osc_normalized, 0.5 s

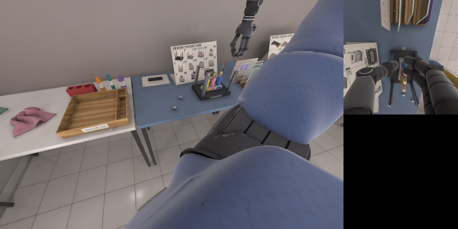R 366 -993 268, -4 4 -100, -86 51 5, 10, tips 0 -17 175, 15 16 177, -15 16 177. Base. Head -47 48. Camera 106 -67 593, 46 -48 -75, -73 -69 0

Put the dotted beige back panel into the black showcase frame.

[-0.150, -0.655, 0.039, 0.008, 0.006, 0.000, 0.88, 0.000, -0.053, 0.030, 0.000, 0.043, 0.018, 0.000, 0.043, 0.018, 0.000, 0.000, 0.000, 0.000, 0.000]
